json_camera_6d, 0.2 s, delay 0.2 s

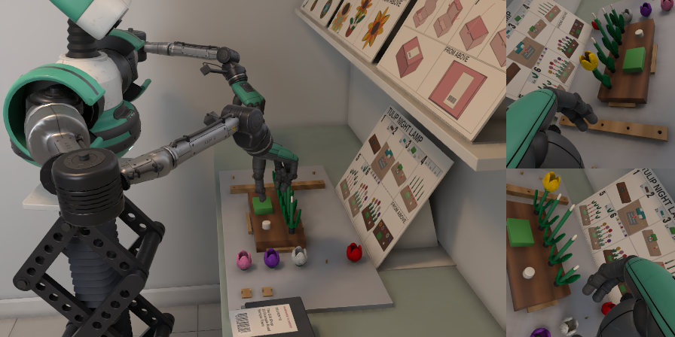R 41 47 1175, 3 91 41, 65 -33 69, 47, tips 15 16 125, 24 78 126, 6 78 126, -10 40 66, -22 39 59. L -22 -119 1600, -4 93 35, -68 -28 68, 55, tips 15 -12 124, 24 -82 125, 6 -81 125, -10 -40 66, -22 -39 59. Base. Camera 723, -2 -91 -40
{"right": {"position": [0.041, 0.047, 1.175], "rotation": [-0.760, -0.243, 0.603, 0.649, -0.326, 0.687], "gripper": 0.047, "thumb": [0.015, 0.016, 0.125], "index": [0.024, 0.078, 0.126], "middle": [0.006, 0.078, 0.126], "ring": [-0.010, 0.040, 0.066], "little": [-0.022, 0.039, 0.059]}, "left": {"position": [-0.022, -0.119, 1.600], "rotation": [-0.735, 0.213, -0.644, -0.677, -0.284, 0.679], "gripper": 0.055, "thumb": [0.015, -0.012, 0.124], "index": [0.024, -0.082, 0.125], "middle": [0.006, -0.081, 0.125], "ring": [-0.010, -0.040, 0.066], "little": [-0.022, -0.039, 0.059]}, "base": [0.000, 0.000, 0.000]}

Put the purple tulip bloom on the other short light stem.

{"right": {"position": [0.042, 0.141, 1.206], "rotation": [-0.766, -0.246, 0.594, 0.643, -0.323, 0.695], "gripper": 0.047, "thumb": [0.015, 0.016, 0.125], "index": [0.024, 0.078, 0.126], "middle": [0.006, 0.078, 0.126], "ring": [-0.010, 0.040, 0.066], "little": [-0.021, 0.039, 0.059]}, "left": {"position": [-0.021, -0.119, 1.600], "rotation": [-0.735, 0.213, -0.644, -0.677, -0.285, 0.679], "gripper": 0.055, "thumb": [0.015, -0.012, 0.124], "index": [0.024, -0.082, 0.125], "middle": [0.006, -0.081, 0.125], "ring": [-0.010, -0.040, 0.066], "little": [-0.021, -0.039, 0.059]}, "base": [0.000, 0.000, 0.000]}
